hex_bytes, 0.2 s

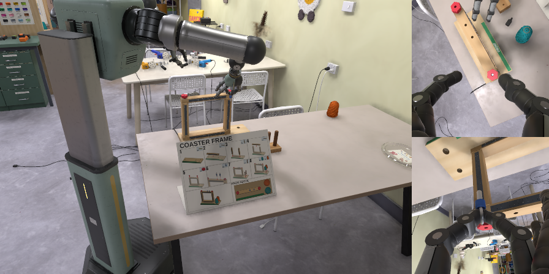R 142 539 1446, -3 86 52, -100 -3 -1, 0, tips 0 -5 145, 23 81 144, 0 5 146, -23 78 145. L -114 372 1451, 51 86 8, -25 23 -94, 48, tips 0 33 145, 23 -103 129, 0 -32 147, -23 -103 129. Base. Camera 1594, 0 49 87, 100 -1 0

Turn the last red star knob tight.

6069917BA6A08085D1FFF8008008008008008008008008008008008008008008008008008009EF800800800800800800800800800800800800800800800
